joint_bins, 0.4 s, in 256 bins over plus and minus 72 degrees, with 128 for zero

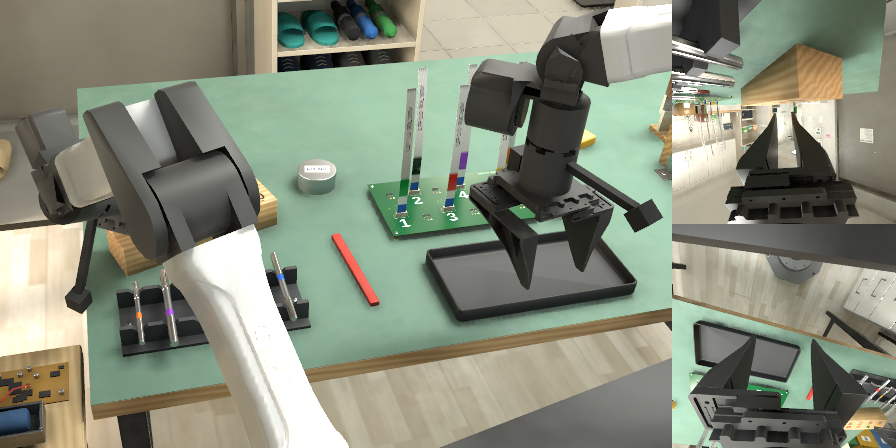R joints 41 17 94 70 88 40, 272 -72 135, -4 1 -100, -2 100 1, 75. L joints -11 45 84 7 39 -36, 620 296 69, 58 -67 -46, 74 67 -5, 20. Camera -244 478 721, 71 -37 -60, -43 -90 5

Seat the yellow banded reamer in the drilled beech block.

128 128 128 128 128 128 255 141 96 163 134 168 152 67
